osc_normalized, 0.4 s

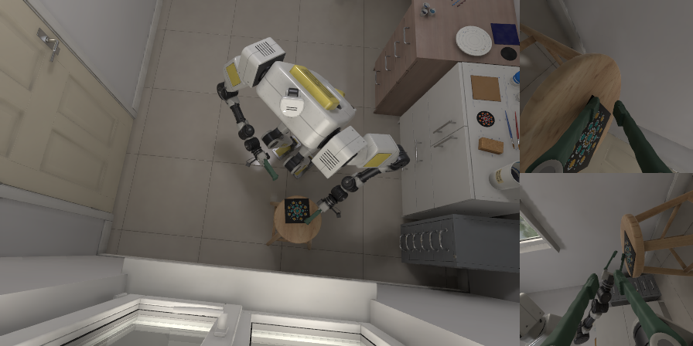R 348 114 548, 11 99 0, 0 0 -100, 30. L 356 436 481, 87 2 -50, 50 1 87, 28. Camera 706 385 2235, -17 -20 -96, -77 64 1

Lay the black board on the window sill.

[0.000, 0.000, 0.000, 0.000, 0.000, 0.000, 0.51, -0.144, -0.259, 0.000, -0.006, 0.003, 0.300, 0.52]
